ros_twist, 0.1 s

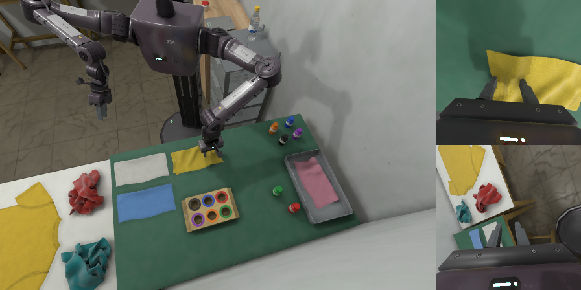R 432 -244 161, 49 -9 -87, -87 -11 -48, 28. L 452 272 14, 1 -1 -100, 52 -85 2, 50. Base. Camera 911 361 996, -46 -5 -89, -18 98 3

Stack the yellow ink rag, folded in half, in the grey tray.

right_twist: {linear: {x: 0.000, y: 0.000, z: 0.000}, angular: {x: 0.00, y: 0.00, z: 0.00}}
right_gripper: {position: 0.028}
left_twist: {linear: {x: 0.010, y: -0.012, z: -0.001}, angular: {x: 0.00, y: 0.00, z: 0.00}}
left_gripper: {position: 0.043}
cmd_vel: {linear: {x: 0.000, y: 0.000}, angular: {z: 0.00}}
